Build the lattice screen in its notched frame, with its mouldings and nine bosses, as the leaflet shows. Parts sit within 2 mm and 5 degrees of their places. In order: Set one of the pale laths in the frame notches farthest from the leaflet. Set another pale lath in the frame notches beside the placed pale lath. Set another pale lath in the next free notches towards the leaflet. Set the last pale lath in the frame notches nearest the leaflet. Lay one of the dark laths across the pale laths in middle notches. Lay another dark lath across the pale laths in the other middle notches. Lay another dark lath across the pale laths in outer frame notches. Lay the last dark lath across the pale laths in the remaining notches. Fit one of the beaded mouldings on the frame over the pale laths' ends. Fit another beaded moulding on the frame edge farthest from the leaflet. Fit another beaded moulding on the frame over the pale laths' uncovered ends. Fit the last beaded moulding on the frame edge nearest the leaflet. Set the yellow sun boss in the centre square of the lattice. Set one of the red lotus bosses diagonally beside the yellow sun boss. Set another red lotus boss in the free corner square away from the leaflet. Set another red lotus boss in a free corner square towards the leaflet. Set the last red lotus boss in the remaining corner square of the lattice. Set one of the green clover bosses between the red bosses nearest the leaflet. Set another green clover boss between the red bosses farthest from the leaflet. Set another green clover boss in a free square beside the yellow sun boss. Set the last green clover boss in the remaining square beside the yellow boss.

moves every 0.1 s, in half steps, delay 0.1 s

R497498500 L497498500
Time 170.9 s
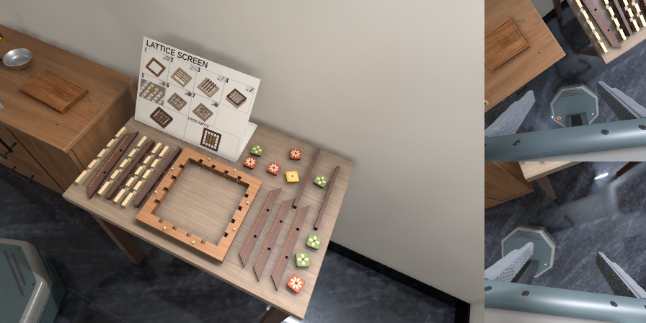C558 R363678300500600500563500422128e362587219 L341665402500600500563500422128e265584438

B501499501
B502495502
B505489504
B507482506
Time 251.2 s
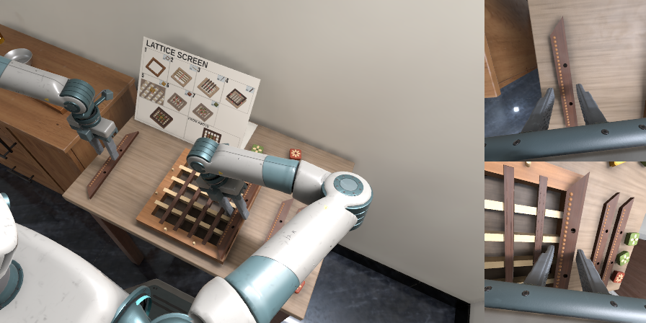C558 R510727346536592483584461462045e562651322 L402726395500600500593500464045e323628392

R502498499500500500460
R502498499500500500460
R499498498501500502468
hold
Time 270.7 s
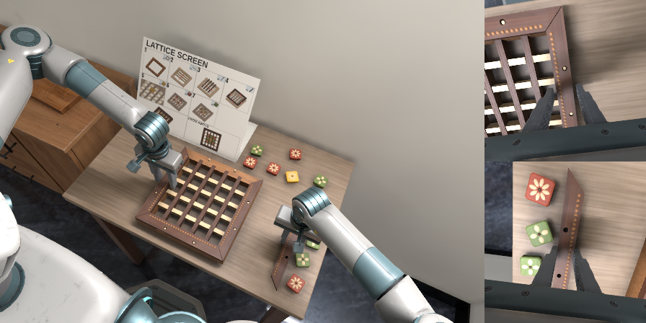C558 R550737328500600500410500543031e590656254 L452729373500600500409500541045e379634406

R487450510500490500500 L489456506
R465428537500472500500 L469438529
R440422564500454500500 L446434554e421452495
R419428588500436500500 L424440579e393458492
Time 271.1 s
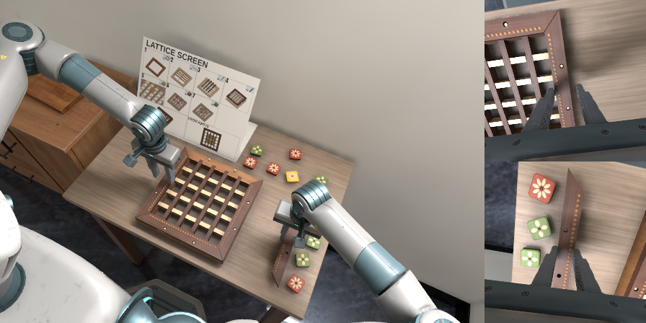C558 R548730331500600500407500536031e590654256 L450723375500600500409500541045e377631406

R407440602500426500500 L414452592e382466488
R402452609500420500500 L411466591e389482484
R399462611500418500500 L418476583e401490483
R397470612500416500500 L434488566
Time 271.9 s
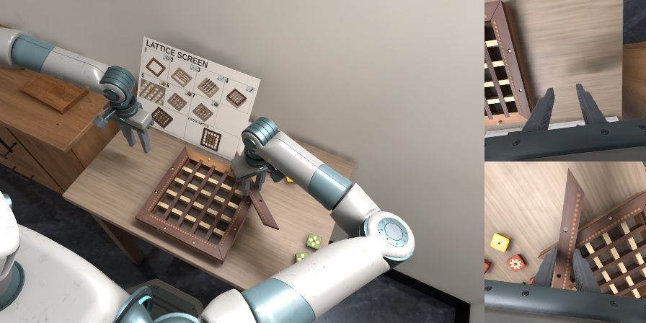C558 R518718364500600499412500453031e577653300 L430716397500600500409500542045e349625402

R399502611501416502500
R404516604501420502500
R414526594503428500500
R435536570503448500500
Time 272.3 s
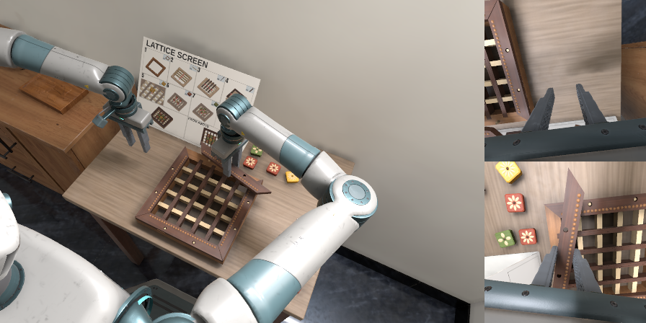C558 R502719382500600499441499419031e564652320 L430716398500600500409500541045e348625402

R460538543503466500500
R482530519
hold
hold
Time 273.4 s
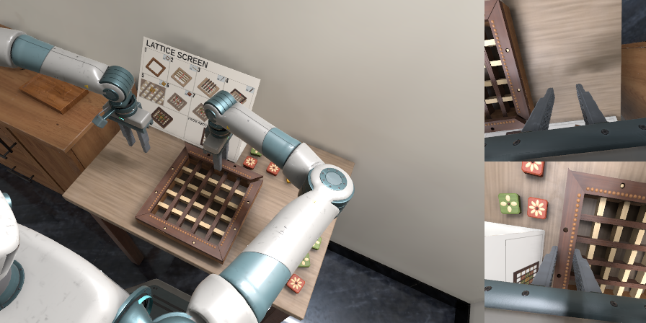C558 R495725390500600500458500409031e554655329 L430716397500600500409500541045e348625402

hold
hold
hold
R502502499
R502506499
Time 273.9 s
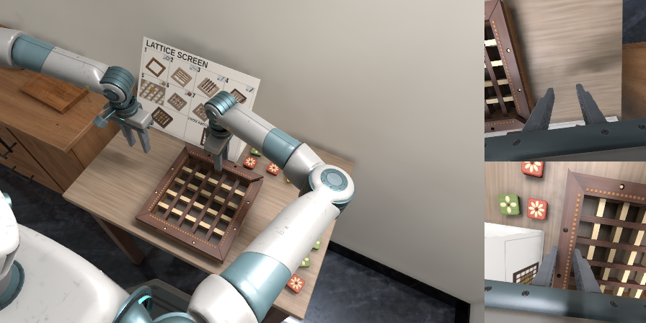C558 R495725389500600500458500409031e555655328 L430716397500600500409500541045e348625402

R503510498
R500510497
R500510497
R500512497
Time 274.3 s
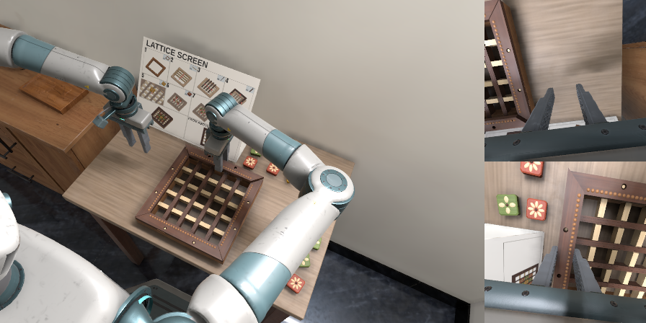C558 R496727389500600500458500409031e555656328 L430716397500600500409500541045e348625402

R500512497
R500514497
R500510497
R500506497500500500514
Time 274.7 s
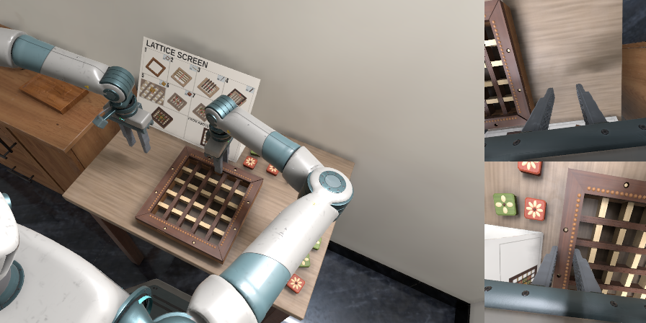C558 R496729389500600500458500409031e555657328 L430716397500600500409500541045e348625402

hold
hold
hold
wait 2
R506476498
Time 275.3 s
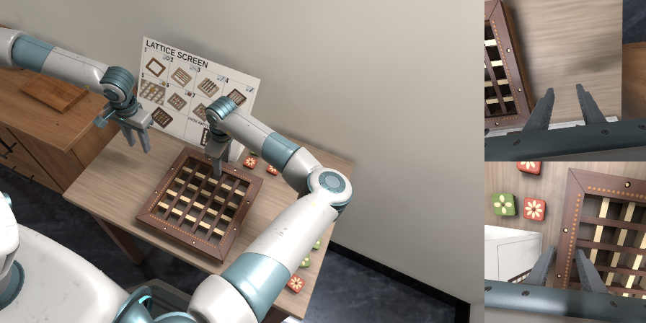C558 R496729389500600499458499409045e554658328 L430716397500600500409500541045e348625402

R518456497502496499500
R554446494502486499500
R593452489500476500508
R626466486500468500500
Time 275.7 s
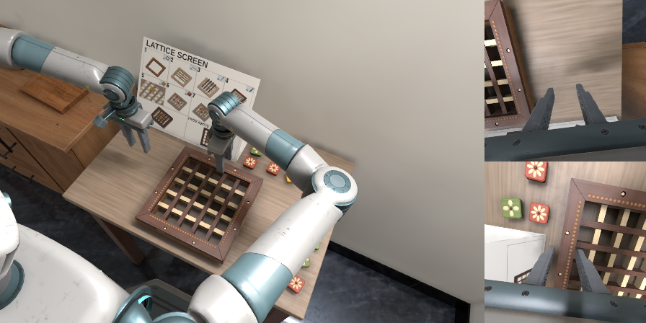C558 R500724389500600500461500408045e556655327 L430716397500600500409500541045e348625402

R643478486500464500500
R647488485500462500500 L502498499
R650494485500462500500
R647498485500462500500
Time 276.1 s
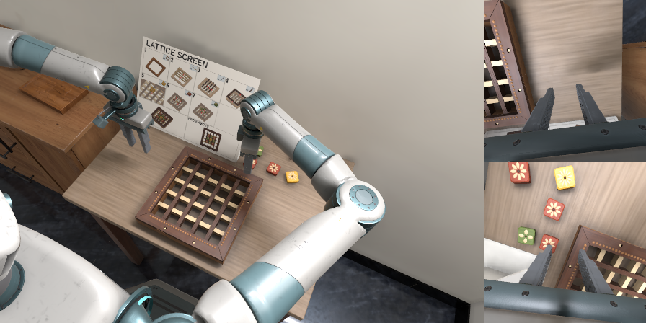C558 R521721387500600500480500402053e566651317 L430716397500600500409500541045e348625402

R647504485500464500500
R640512485500464500500
R629518487500468500500
R600524489502474499500
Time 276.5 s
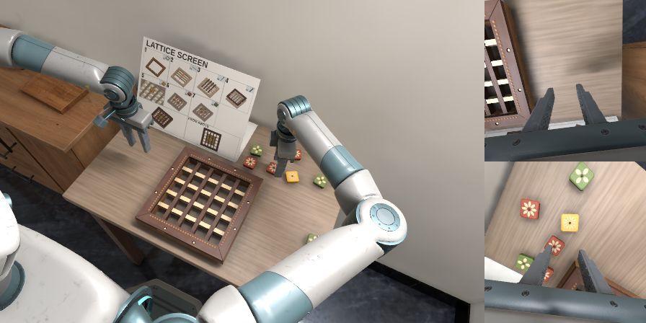C558 R544722385499600500499500400053e574650307 L430716397500600500409500541045e348625402

R569526492500482497500
R536520495
R516510498
hold
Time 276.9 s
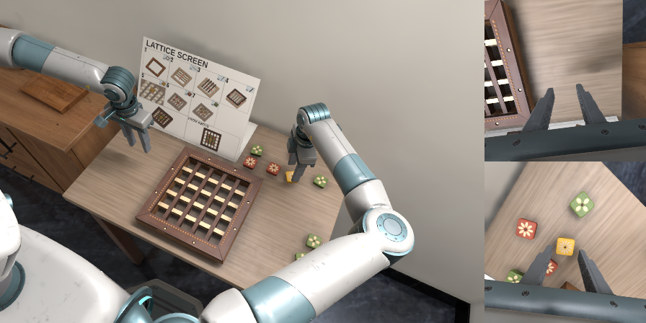C558 R555726384500600500509500400053e577651302 L430716397500600500409500541045e348625402

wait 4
R497498500
hold
hold
hold
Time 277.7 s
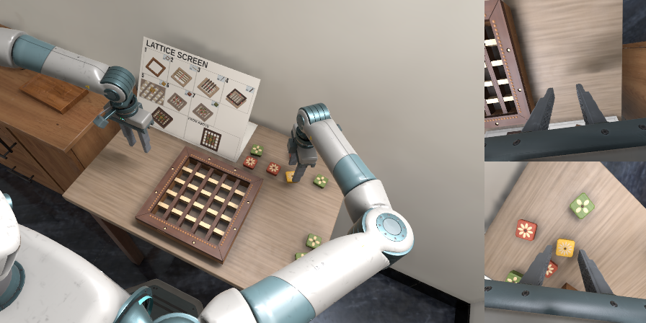C558 R556726384500600500509500400053e577652302 L430716397500600500409500541045e348625402

R499520498
R499540498
R498552497
R499546498
R499530498
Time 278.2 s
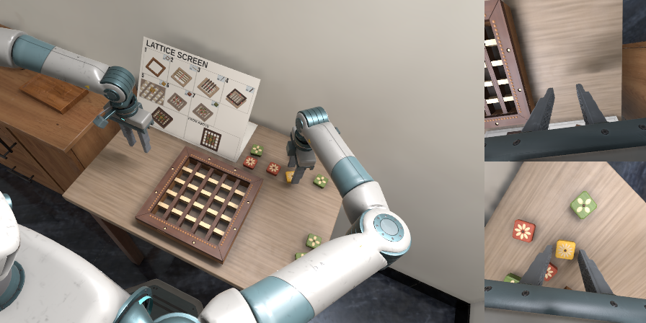C558 R555730384500600500509500400053e576654302 L430716397500600500409500541045e348625402

hold
R499504498
R499500498500500500460
R499500498500500500460
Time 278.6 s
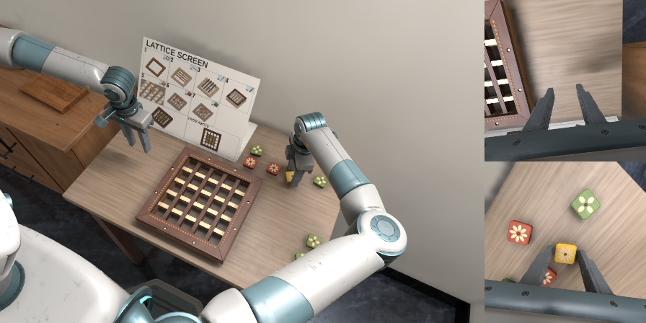C558 R556734385500600500509500400053e576656302 L430716397500600500409500541045e348625402

R499498498500500500461
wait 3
R495476496
R485454494501504502500
R455432484501510502500e506466501
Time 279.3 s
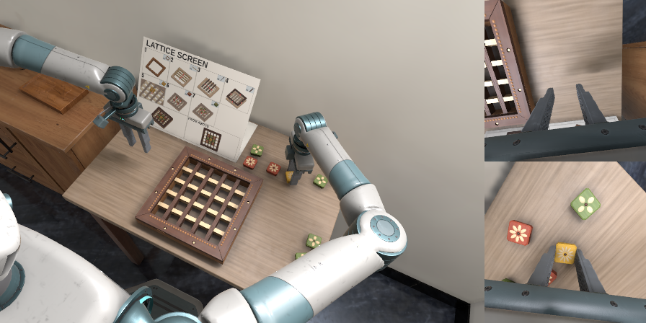C558 R555734384500600500509500400039e576656302 L430716397500600500409500541045e348625402

R424428473500516500500
R392436462500522500500
R375448455498524501500
R365462453498528501500
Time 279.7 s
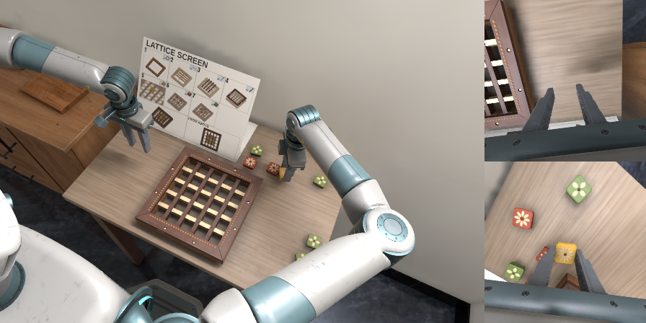C558 R546724381500600500502500400039e577651302 L430716397500600500409500541045e348625402

R362472452498528501500
R359480452498528501500
R359486452498528501500
R359492452498528501500
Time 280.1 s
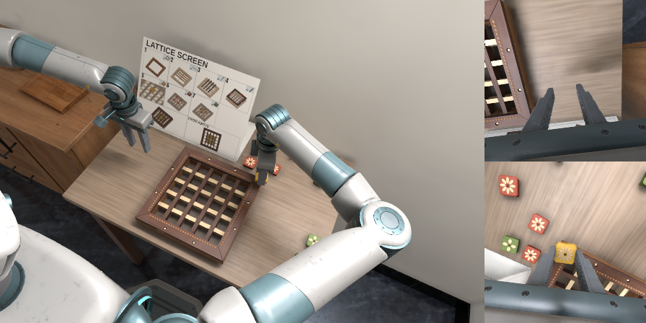C558 R525719374500600500487500401039e575650305 L430716397500600500409500541045e348625402

R359496452500528500500
R359502452500528500500
R361506451500528500500
R369516455500528503500
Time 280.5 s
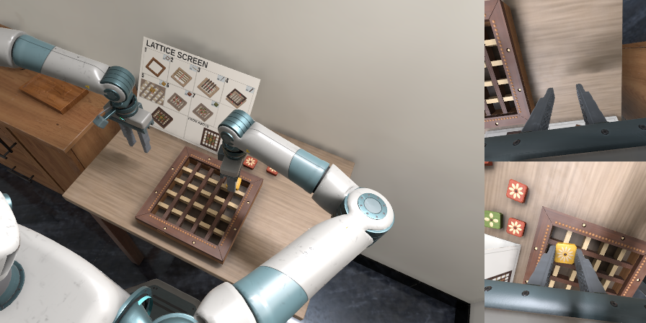C558 R503718367501600500473500404039e569652314 L430716397500600500409500541045e349625402

R384524458500524503500e443528557
R418534469500518503500
R451538479
R480530490
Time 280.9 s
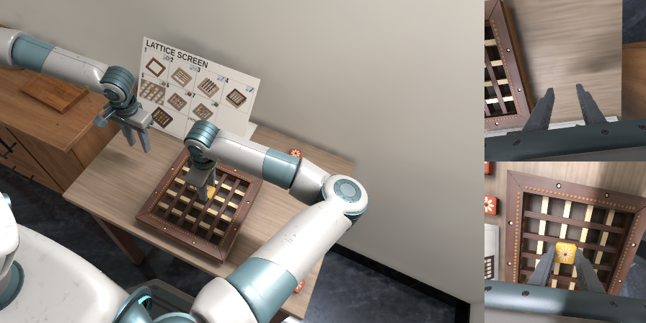C558 R484722361500600500460500408039e560656323 L430716397500600500409500541045e349625402

R494518495500502500500
hold
R499500498
hold
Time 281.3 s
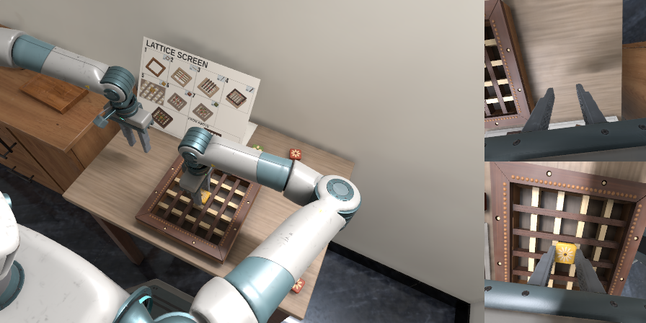C558 R482726360500600500458500409039e558659324 L430716397500600500409500541045e349625402

hold
R500500497
R500504497
R500508497
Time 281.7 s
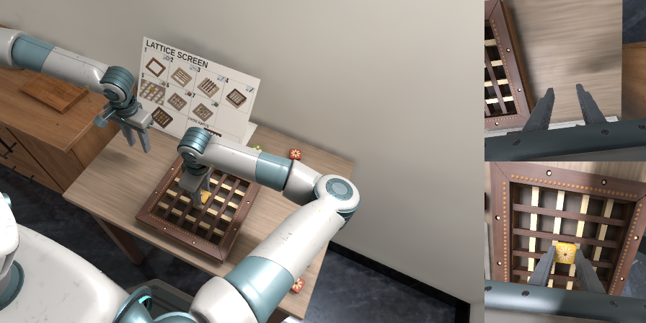C558 R482726360500600500458500409039e558659324 L430716397500600500409500541045e349625402

R500510497
R500512497
R500512497
R500510497
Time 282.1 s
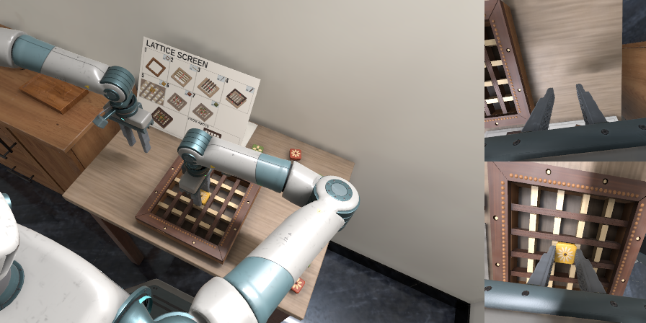C558 R482727360500600500458500409039e558660324 L430716397500600500409500541045e349625402

R500508497500500500514
hold
hold
hold
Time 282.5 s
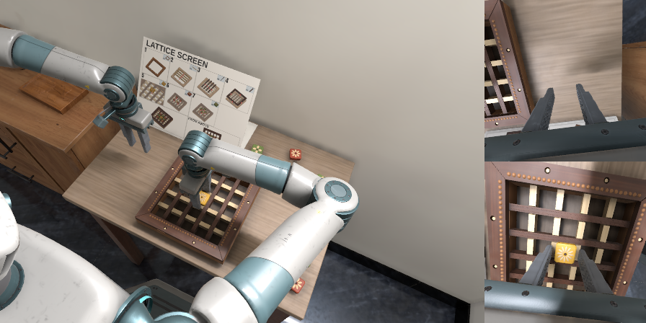C558 R482729360500600500458500409053e558661324 L430716397500600500409500541045e349625402

hold
hold
hold
hold
R502500499
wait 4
R505480494 L523498490500504500503
R513460485500502500500 L551498481500510500500
R541452461501504502500 L585498462500522500500
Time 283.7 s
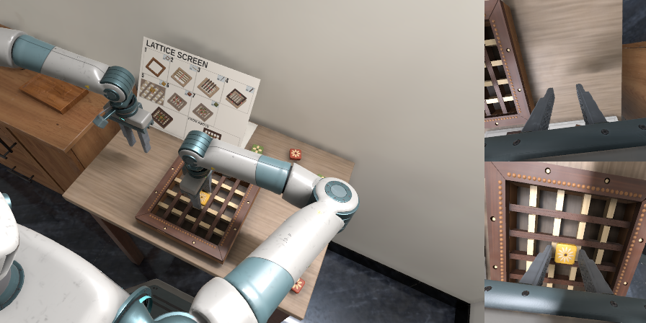C558 R482729360500600500458500409053e558661323 L430716397500600500409500542048e349625402

R571456435501506502500 L608498444500534500500e617498518
R595468414500508500500 L624498432500546500500e639496514
R605476404500510500500 L631498424500556500500
R605482401500510500500 L633500427500562500500
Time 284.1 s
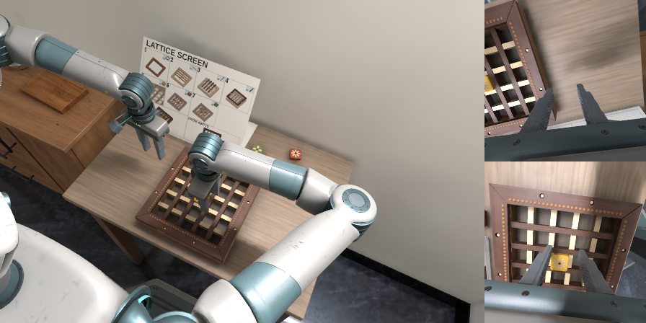C558 R491722352500600500456500410053e567657315 L445716391500600500416500555048e365625405

R605486401500510500500 L634502435500566500500
R605490401499510498500e576478353 L638504447499572498500
R607494403499510498500e569476343 L642504459500576497500
R607496403499510498500e560476335 L644504477500580497500
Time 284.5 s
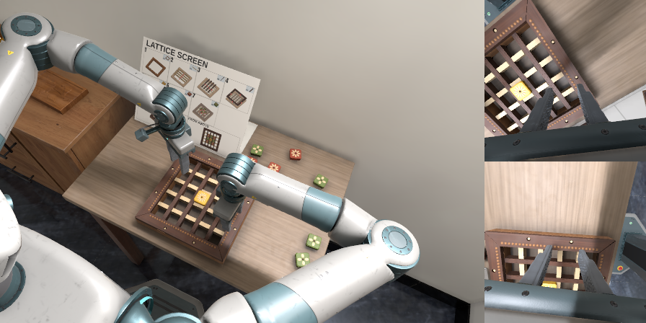C558 R507720337499600501451501413053e581654294 L466716380499600500440500580048e389626404

R607498403497510500500e547476332 L645508494500582497500
R605500401497510500500 L643510516500584497500
R605502401499510498500 L640512534500584497500
R605504401499510498500 L633514554502580499500
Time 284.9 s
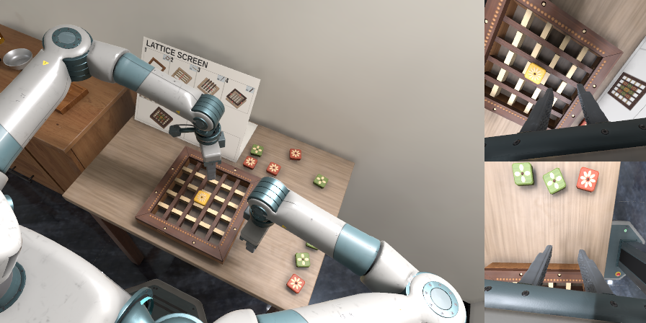C558 R525720322499600500446500416053e589650267 L490717378499600499480500598048e410629400

R602508403500510500500 L624516569502576499500
R598514407500510500500 L611522579502570499500
R588520417500510500500 L594528579500562497500
R568524435 L570530567500546497500
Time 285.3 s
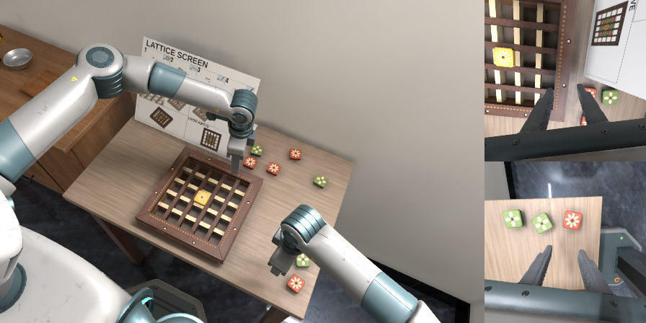C558 R541721307499600500442500419053e590646238 L510720387499600499523501597048e427636392

R547526456499506498500 L545530551503532498500
R524518476 L522522531
L508512517503508498500
R502502496
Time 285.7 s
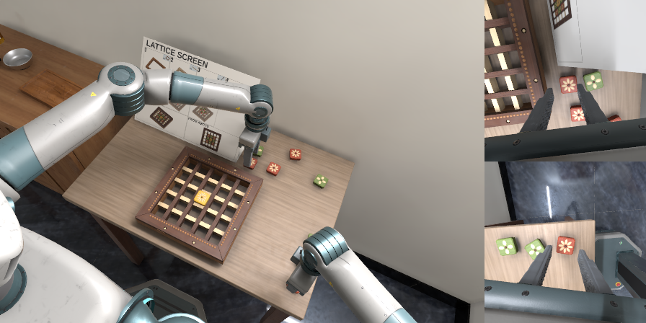C558 R551725299499600500439500421053e588644223 L520725396499600499543501590048e437642386

hold
hold
hold
hold
hold
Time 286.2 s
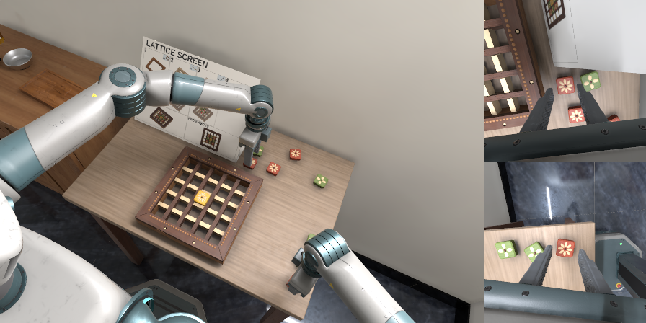C558 R552726298500600500438500421053e588644223 L520726397500600500544500590048e437642386

R493498500 L493498500
hold
hold
hold
hold
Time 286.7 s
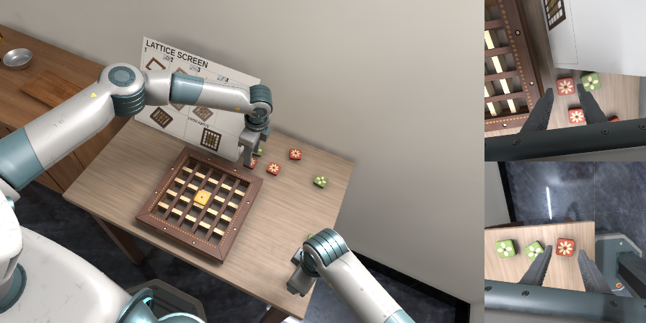C558 R551726298500600500438500421053e588644223 L520726397500600500544500590048e436642386

L497520500
L497540500
L497552500
L497546500
L497530500
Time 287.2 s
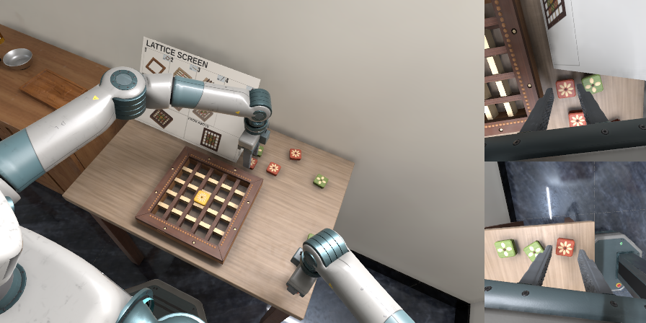C558 R551726298500600500438500421053e588644223 L520731397500600500544500590048e437645386

hold
R497496500
L499498498500498500460
L499498498500498500460
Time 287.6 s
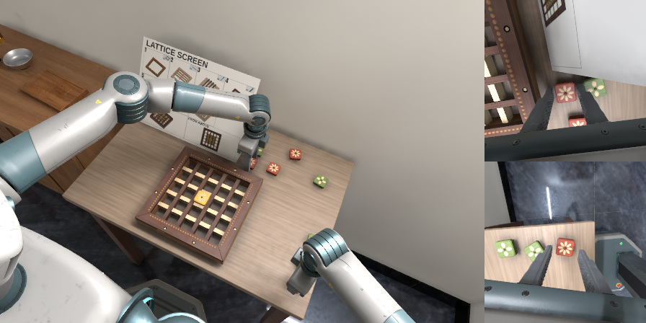C558 R551726298500600500438500421053e588644223 L520735397500600500544500590048e437648385

L499498498500500500461
hold
hold
hold
L496472498
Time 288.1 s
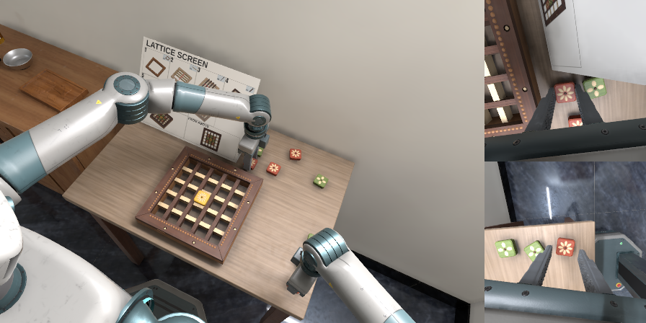C558 R551726298500600500438500421053e588644223 L520735397500600500544500590039e438648385

L495444494
L485414474
L472402444
L451412414500498500500
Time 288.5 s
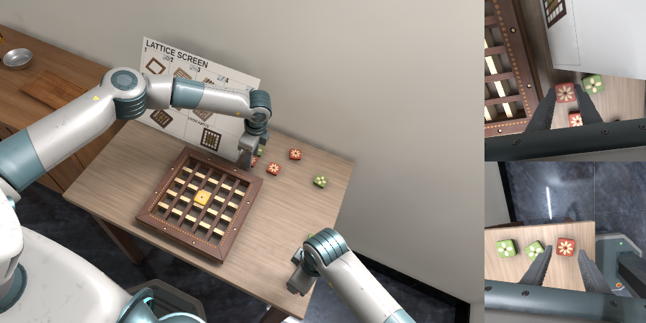C558 R551726299500600500438500421053e588644223 L520728397500600500544500590039e436644386

L434430392e450434531
L417450382
L406464381
L392476386
